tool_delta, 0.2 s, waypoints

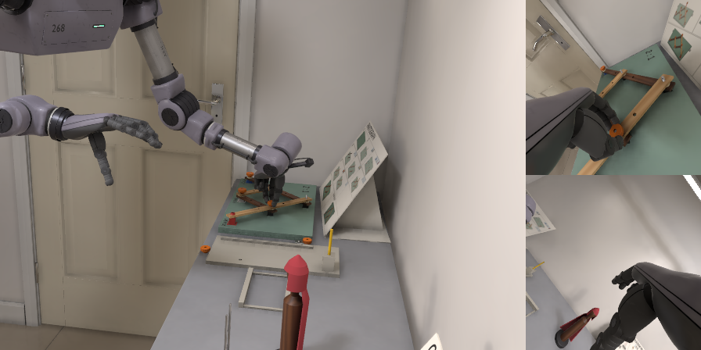R -234 344 1087, 66 71 -26, 75 -64 14, 96, tips 15 -12 123, 26 105 124, 5 106 125, -16 106 122, -40 102 103. L 66 626 1659, -1 100 0, 35 0 -94, 17, tips 15 -33 123, 22 -66 125, 5 -64 124, -11 -40 63, -27 -37 57. Base. Camera 690, 2 31 95, 100 -6 0

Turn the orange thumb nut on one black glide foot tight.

R500499500i500500500m500500500r500500500 L499500501500500552485t504469486i498521493m500516493r500500498l500500499 B500500500
